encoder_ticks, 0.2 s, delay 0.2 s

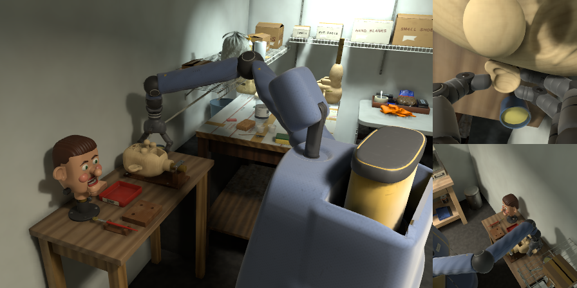R joints 121 24 -130 79 -69 32 113, 917 -238 75, 0 0 -100, 89 46 0, 37, tips 0 -31 159, 15 31 160, -15 26 160. Torso joints 460. Base. Camera -248 813 813, 55 -73 -41, -79 -61 3
3420,2325,566,2945,1261,2409,3333,37,0,-31,159,15,31,160,-15,26,160,460,0,0,2048

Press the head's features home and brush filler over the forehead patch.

3410,2322,585,2938,1242,2400,3418,22,0,-29,158,15,28,160,-15,25,159,460,0,0,2048
